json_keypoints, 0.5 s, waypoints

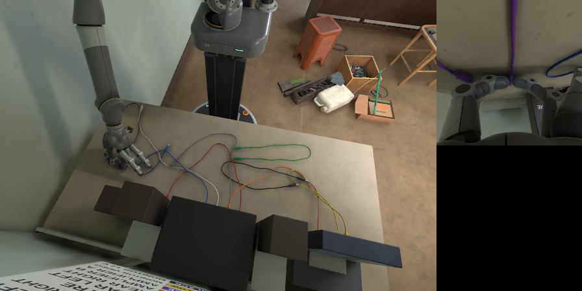R 607 -338 8, 58 5 -81, 8 99 11, 6, tips 0 -13 158, 30 125 157, 0 16 160, -30 125 157. Base. Camera 817 158 863, -42 -10 -90, -22 98 0
{"arm": {"points": [537.7, -343.0, 105.4, 606.2, -350.2, 6.3, 608.2, -325.0, 9.1], "thumb": [0.0, -12.8, 157.6], "index": [30.3, 124.7, 156.7], "middle": [0.0, 16.0, 160.2], "ring": [-30.3, 124.5, 156.5]}, "base": [0.0, 0.0, 0.000]}

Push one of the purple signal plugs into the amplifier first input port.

{"arm": {"points": [537.4, -340.8, 110.0, 606.0, -344.7, 11.1, 607.6, -324.9, 13.5], "thumb": [0.0, -11.2, 156.0], "index": [30.3, 116.6, 163.1], "middle": [0.0, 8.5, 157.1], "ring": [-30.3, 115.6, 164.0]}}
